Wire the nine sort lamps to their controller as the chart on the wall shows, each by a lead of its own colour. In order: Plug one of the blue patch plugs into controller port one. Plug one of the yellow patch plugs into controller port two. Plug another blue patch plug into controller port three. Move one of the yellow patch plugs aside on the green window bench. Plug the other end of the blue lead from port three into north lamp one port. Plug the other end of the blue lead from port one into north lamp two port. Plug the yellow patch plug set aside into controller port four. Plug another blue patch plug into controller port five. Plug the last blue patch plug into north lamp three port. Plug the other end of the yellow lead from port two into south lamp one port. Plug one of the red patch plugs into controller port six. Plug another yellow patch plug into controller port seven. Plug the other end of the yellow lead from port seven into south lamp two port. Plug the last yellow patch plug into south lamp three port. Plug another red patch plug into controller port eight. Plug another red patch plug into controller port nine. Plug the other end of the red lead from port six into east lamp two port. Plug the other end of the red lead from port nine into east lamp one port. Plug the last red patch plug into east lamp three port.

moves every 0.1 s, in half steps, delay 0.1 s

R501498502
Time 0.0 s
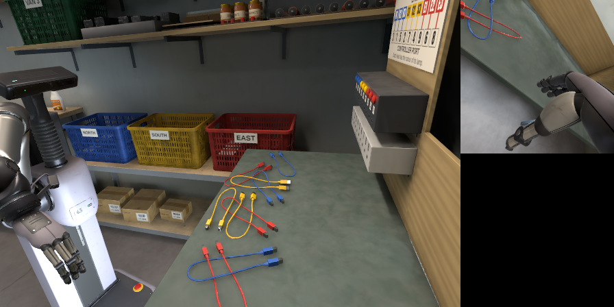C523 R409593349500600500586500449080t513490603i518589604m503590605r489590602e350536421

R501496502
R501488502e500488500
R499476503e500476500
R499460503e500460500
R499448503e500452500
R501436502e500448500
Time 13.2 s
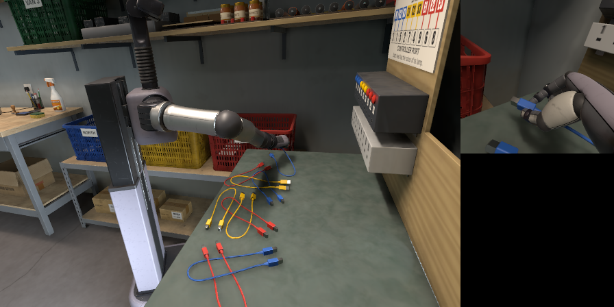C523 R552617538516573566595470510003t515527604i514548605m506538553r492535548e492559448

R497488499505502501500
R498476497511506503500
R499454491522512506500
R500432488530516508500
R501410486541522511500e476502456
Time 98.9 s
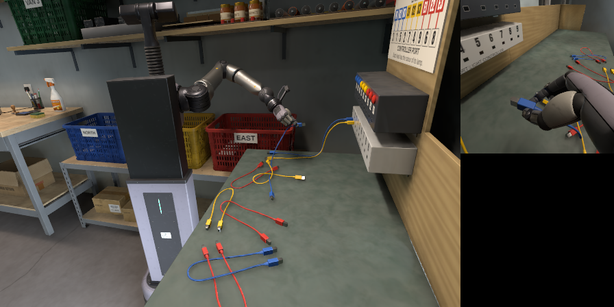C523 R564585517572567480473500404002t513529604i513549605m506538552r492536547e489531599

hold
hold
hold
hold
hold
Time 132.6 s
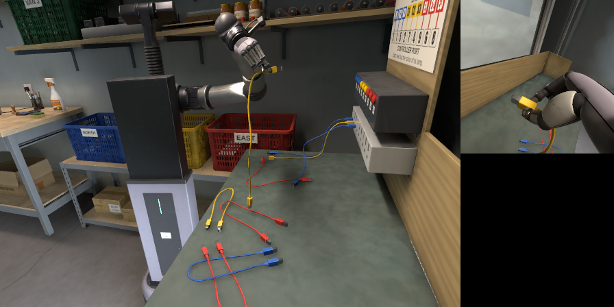C523 R521518424555580475488479403002t514529604i514550605m506538553r491536546e520542504

hold
hold
Rt502510497i501489496
hold
R498498504
R494498513
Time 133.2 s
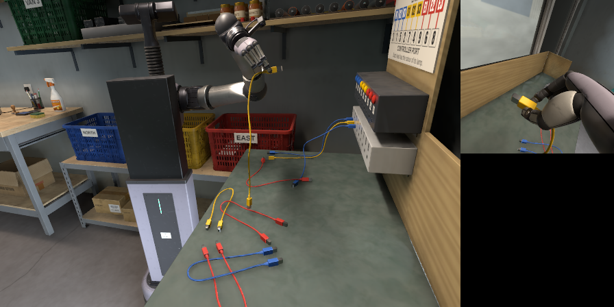C523 R521518424555580475488479403002t515529604i513550605m506538553r491536546e520542504

R489500528
R478500553
R469502577
R460504598
R457512607t500513495i502487494
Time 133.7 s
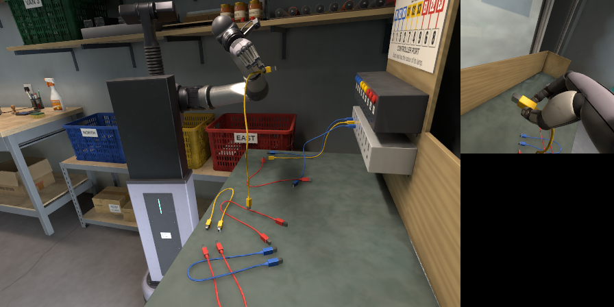C523 R517518435555579475488478403002t515529604i513550605m506538553r491536546e523543510

R465528598503500501500t501516494i503484493
R478550576506500499500t501518493i503482492
R496576540511500498500t501521491i504480491
R514598508516502495500t502523489i505478489
R529610478522502494500t502524489i505476488
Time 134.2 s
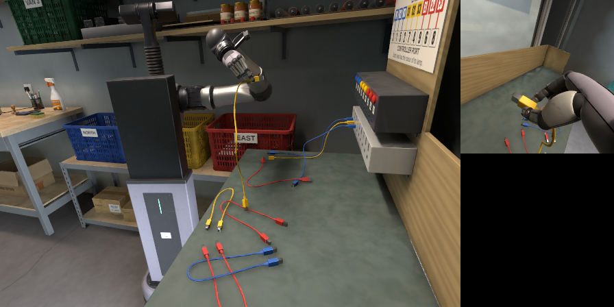C523 R513530448557580478487483402001t515530604i513549605m506538553r491536546e528548522

R542614461527502491500
R549612450529502490500t501520491i504479490
R555612444528504488500t500517493i503482492
R558610440523506488500t501520491i504480490
R559608442520506491500t501522490i502477488
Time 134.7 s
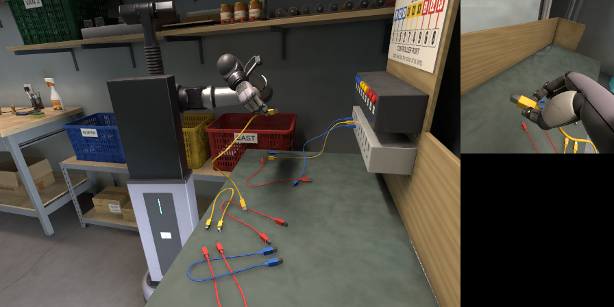C523 R524554438562578493484504401000t513530603i521549605m506538553r491536546e529551525

R560606441515506491500t505523489i498476487
R559606442513508490500t508523489
R559608442507508491500
R559608442503510494500i505477488
R559610442497510495500
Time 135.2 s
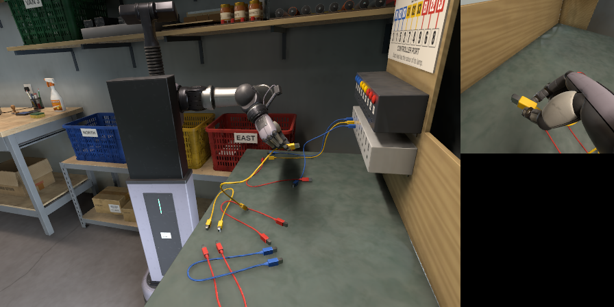C523 R537577425566575497480514403001t516530604i513549605m506538553r491536546e528552522

R556608441494510494500
R554610442489510493500
R554608442485512495500t500523489
R553606445483512494500
R549602450481512495500
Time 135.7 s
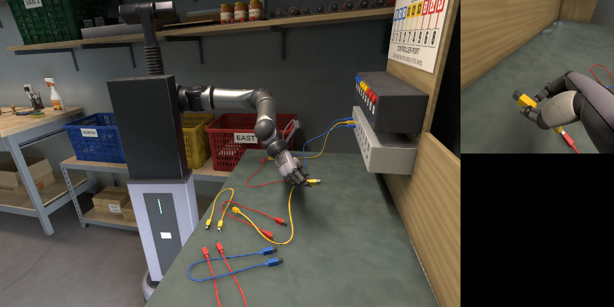C523 R550601413569572487474508404000t518530603i513549605m506538553r491536546e526556515

R540594458484510496500
R530586468486508496500
R517574481490506499500
R508564490
R501552497t498520491i504479490
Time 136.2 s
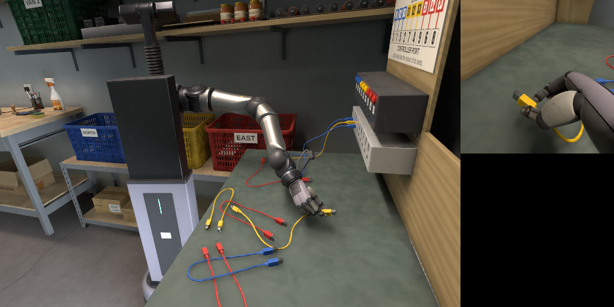C523 R556619406569569478469501405000t518530603i513549605m506538553r491536546e522562507

R499542498t496512496i502487495
R498530501t496509497i502490497
R497520502
R497510502
hold
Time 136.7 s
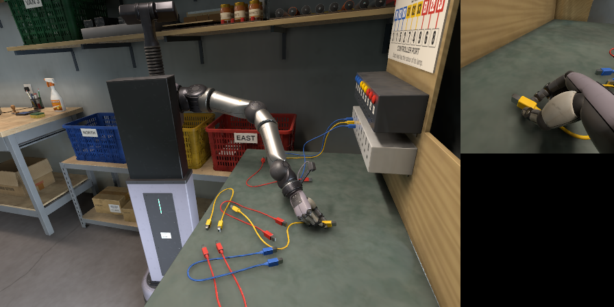C523 R556626406569569477469500405002t514529604i514550605m506538553r491536546e520566504

hold
hold
hold
Rt501509497
Rt500504499i500495498
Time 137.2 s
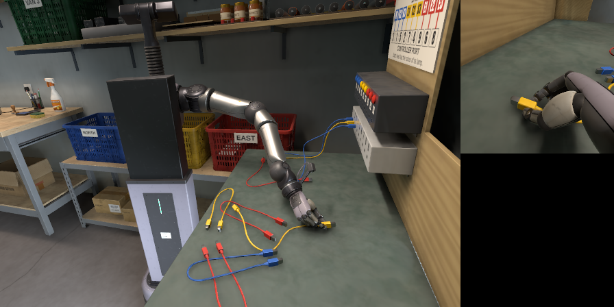C523 R556627405569569477469500405002t513529604i514550605m506538553r491536546e520566504

Rt500499500i500501500
Rt500498500i500502500
Rt500497500i500503500
Rt500497500i500504500
Rt500497500
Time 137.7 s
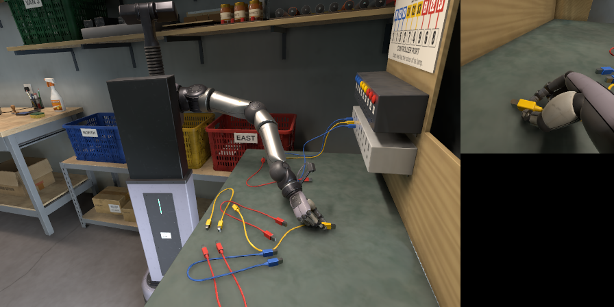C523 R556626405569569477469500405007t513526604i514553605m506538553r491536546e520566504

hold
Rt500498500i500502500m500499504r500499503
Rt500498500i499502500m500499506r501498505
Rm500499507r501498506
R499496503t500498501m500500505r500498506
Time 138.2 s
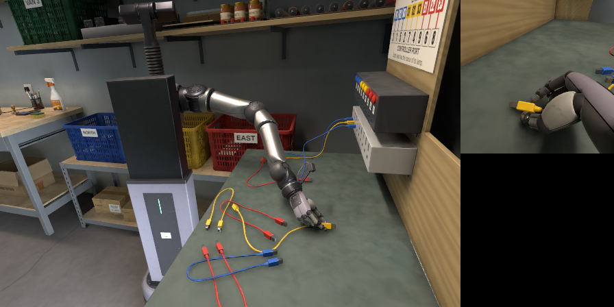C523 R556626405569569477469500405011t513523604i513557605m506536558r492534551e520566504

R497492502m500500504
R490480506m500500502r500500503
R477462509m500500502
R468446512
R460432515
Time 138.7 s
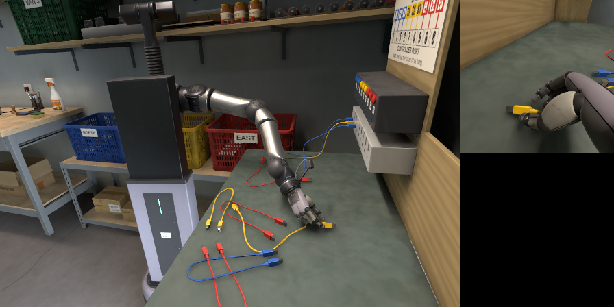C523 R554622406569569477468500405012t512521605i513557605m506536562r492534555e522563507

R463436515
R468446512
R477464509
R487480505
hold
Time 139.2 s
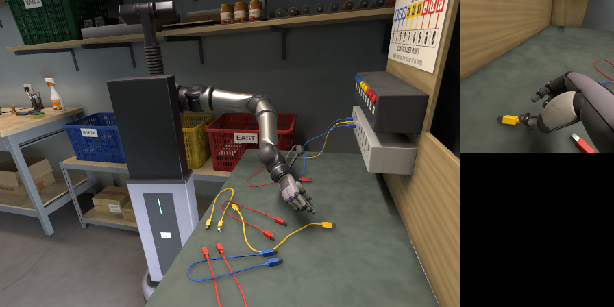C523 R548612408569569477468500405013t512521605i513557605m506536562r492534555e524559512

hold
hold
hold
R498494513500504500500t500502500i500499500
R497490527498510501500t500501500
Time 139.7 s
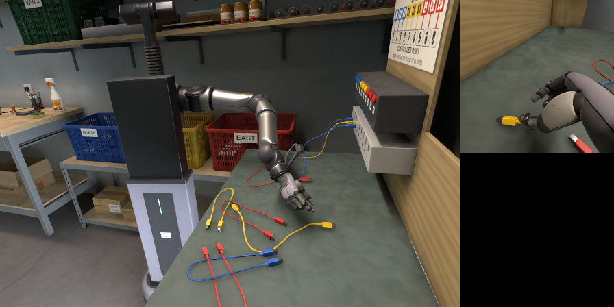C523 R548611408569569477468500405012t512522605i513557605m506536562r492534555e524559512

R494484552498518504500
R492478577496526505500i500499500
R490470601495532508500
R489466618496536509500
R488462628494532510500e509442637
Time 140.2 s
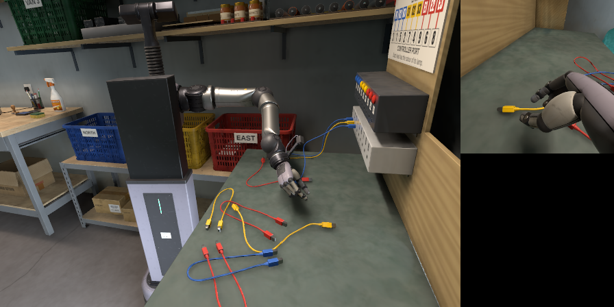C523 R546608421562570465454497411011t513523605i513556605m506536562r492534555e529555526

R487462631494526510500
R489468630494514513500
R495480624494502513500
R502498617494490513500
R510514610494480513500
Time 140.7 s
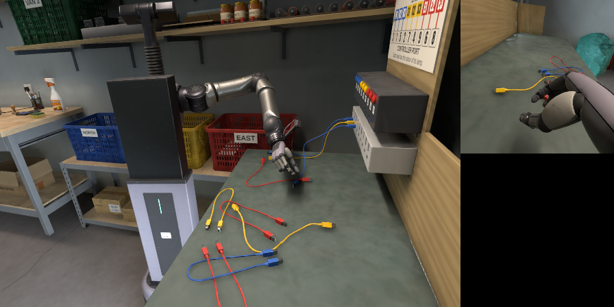C523 R545602450551573455445488418011t513523605i513556605m506536562r492534555e527544558

R516528605492470514500
R519538598490464515500
R520544593490456515500
R521546590490452515500e426634588
R516544581491452512500e415642572
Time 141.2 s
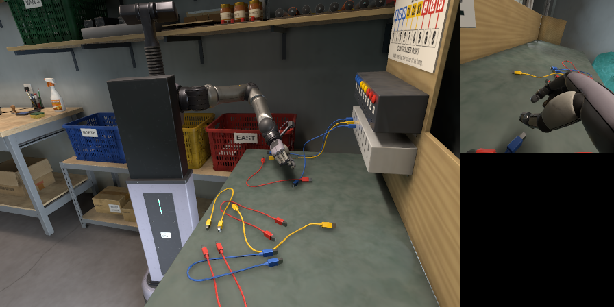C523 R549609471555576464470478407011t513523605i513556605m506536562r492534555e517563580

R513538569491456512500e414630551
R509528550493466509500e430598527
R507518535496476505500e448566514
R502510520498486501500
hold
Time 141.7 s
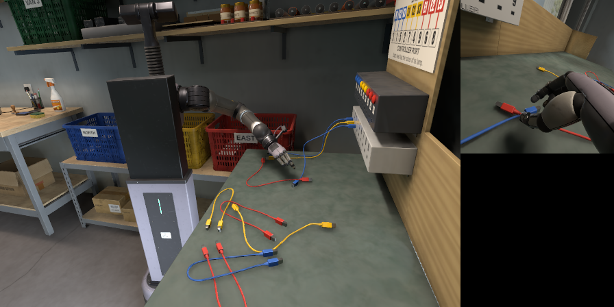C523 R552615482557577474493472404011t513523605i513556605m506536562r492534555e504582586

R499500503
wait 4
R497498499
hold
hold
R503502494t500497500i500503500
R510508489e506512487
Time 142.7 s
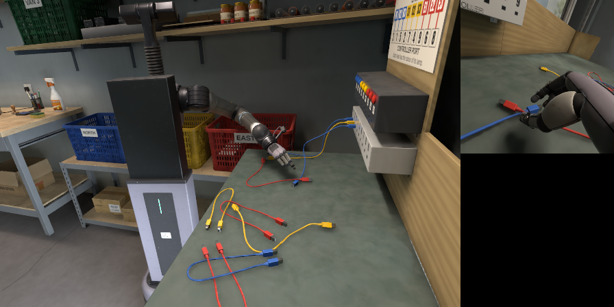C523 R552616482558577474495472404011t513522605i513556605m506536562r492534555e502584586

R518520480500502500500e511522475
R526530473e516522468
R530536468500504500500e522516463
R531540470e524510462
R525536476e521508469
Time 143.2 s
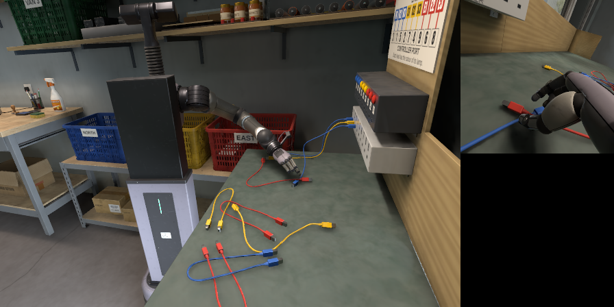C523 R557622477557578474493472404015t512520605i513559605m506536562r492534555e506588580

R519530484502502499500e514508476
R511522491
R507514496
R504512500501500502500
Rt498498500
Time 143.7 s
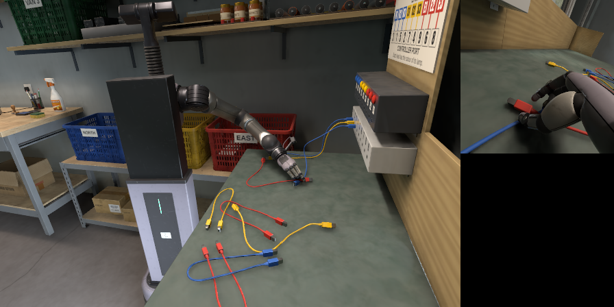C523 R560626475558577474492473404014t515521604i513559605m506536562r492534555e508589577

hold
Rt497497500
Rt496496500
hold
R502506499t495495501i500501500
R502502499
R501496502t494495501
R500488504499500503500t494495501
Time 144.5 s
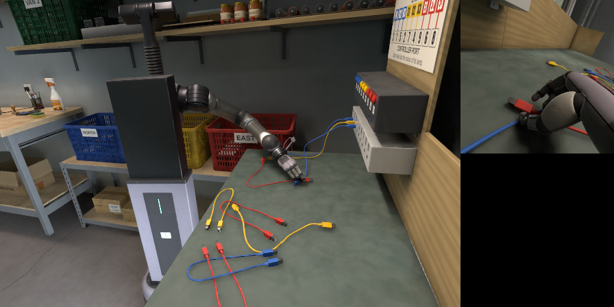C523 R560626474557578474493473404015t514520604i513560605m506536562r492534555e508589577

R495476512500502507500
R487462522499504514500
R479452531501506521500t500498500
R476446538501506525500t503502500
R476450535503506524500
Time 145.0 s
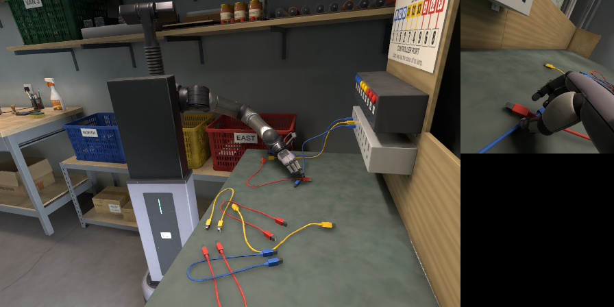C523 R558620478550582473493473404019t509516605i513560605m506536562r492534555e511576582

R480460528502506520500
R485472518501504513500
hold
hold
hold
